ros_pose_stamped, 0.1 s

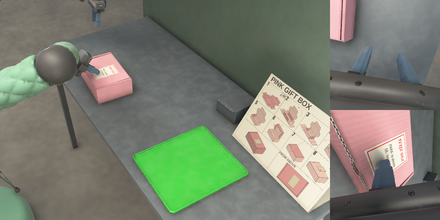R 762 28 100, 71 2 -70, 70 1 71, 0. L 861 302 202, -18 0 -98, -2 100 0, 50. Base. Camera 438 -1348 1077, 33 67 -66, 90 -45 -1
right_pose: {position: {x: 0.7615, y: 0.0281, z: 0.0995}, orientation: {x: 0.646, y: 0.659, z: 0.276, w: 0.269}}
right_gripper: {position: 0.0000}
left_pose: {position: {x: 0.8613, y: 0.3023, z: 0.2018}, orientation: {x: 0.011, y: -0.996, z: 0.000, w: 0.090}}
left_gripper: {position: 0.0502}
base: {forward: 0.0000, left: 0.0000, turn_left: 0.000}

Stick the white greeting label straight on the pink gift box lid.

right_pose: {position: {x: 0.7873, y: 0.0288, z: 0.1068}, orientation: {x: 0.646, y: 0.659, z: 0.275, w: 0.269}}
left_pose: {position: {x: 0.8617, y: 0.3022, z: 0.2017}, orientation: {x: 0.011, y: -0.996, z: 0.000, w: 0.090}}
base: {forward: 0.0001, left: 0.0000, turn_left: 0.000}
